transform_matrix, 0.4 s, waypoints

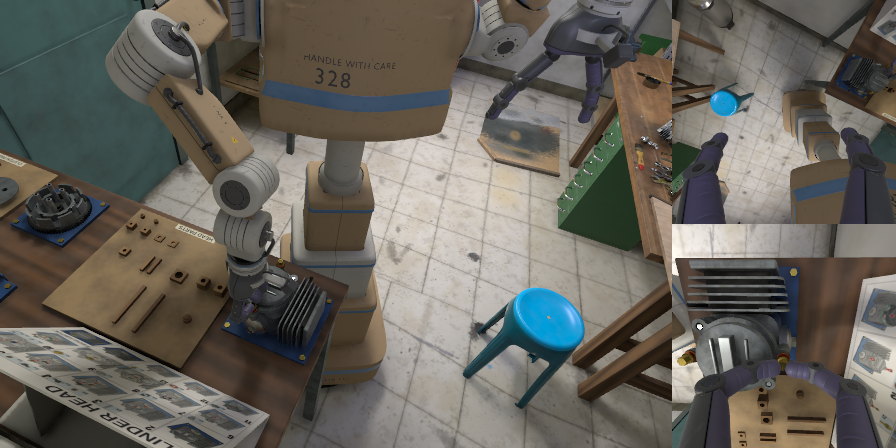R 440 -216 103, -3 1 -100, 88 -48 -3, 4, tips 0 -12 130, 0 9 131. L 345 221 485, 0 0 -100, 0 -100 0, 126, tips 0 75 146, 0 -74 147. Base. Camera 841 -165 790, -66 14 -74, 9 99 10
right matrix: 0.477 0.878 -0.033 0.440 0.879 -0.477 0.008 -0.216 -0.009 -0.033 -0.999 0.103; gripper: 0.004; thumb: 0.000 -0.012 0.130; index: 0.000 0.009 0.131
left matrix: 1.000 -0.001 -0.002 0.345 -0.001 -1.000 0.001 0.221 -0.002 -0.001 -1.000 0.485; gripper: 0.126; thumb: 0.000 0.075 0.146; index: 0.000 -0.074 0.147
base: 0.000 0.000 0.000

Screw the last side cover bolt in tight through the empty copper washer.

right matrix: 0.478 0.878 -0.033 0.439 0.879 -0.478 0.008 -0.216 -0.009 -0.032 -0.999 0.101; gripper: 0.000; thumb: 0.000 -0.004 0.125; index: 0.000 -0.004 0.123
left matrix: 1.000 -0.001 -0.004 0.345 -0.001 -1.000 0.002 0.221 -0.004 -0.002 -1.000 0.485
